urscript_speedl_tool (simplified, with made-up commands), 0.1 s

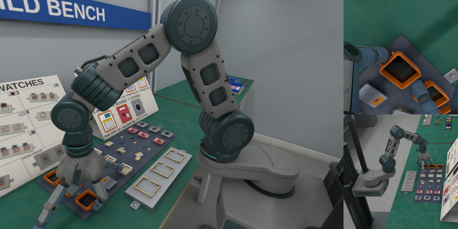R -193 433 343, -1 100 0, -87 -1 49, 55, tips 0 -37 158, 124 0 138, 0 36 157, -124 0 138. Base. Camera 1253, 4 42 90, 100 -9 0

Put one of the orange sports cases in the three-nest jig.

speedl(in_tool([0.000, 0.000, 0.000, 0.00, 0.00, 0.00]), a=5)
rq_move(166)
set_thumb([0.000, 0.000, 0.000])
set_index([0.000, 0.000, 0.000])
set_middle([0.000, 0.000, 0.000])
set_ring([0.000, 0.000, 0.000])
set_base([0.000, 0.000, 0.00])
